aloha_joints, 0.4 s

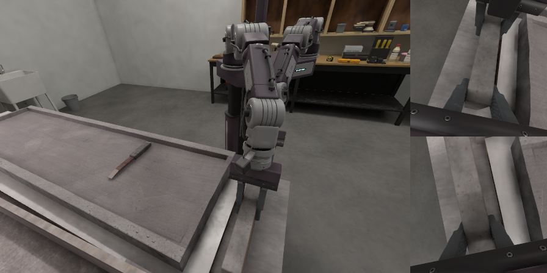R joints 23 78 44 -7 45 26, 587 -429 103, 17 -17 -97, -70 -71 1, 38. L joints -53 84 43 -19 16 25, 485 -328 105, 43 -43 -79, -70 -71 1, 38. Torso joints 894. Camera 828 -613 540, -79 26 -56, 36 93 -7
[-0.930, 1.466, 0.751, -0.333, 0.284, 0.437, 0.34, 0.402, 1.370, 0.769, -0.127, 0.780, 0.458, 0.34, 0.894]

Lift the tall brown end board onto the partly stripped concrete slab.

[-0.936, 1.475, 0.732, -0.324, 0.294, 0.430, 0.64, 0.412, 1.359, 0.795, -0.133, 0.762, 0.453, 0.01, 0.894]
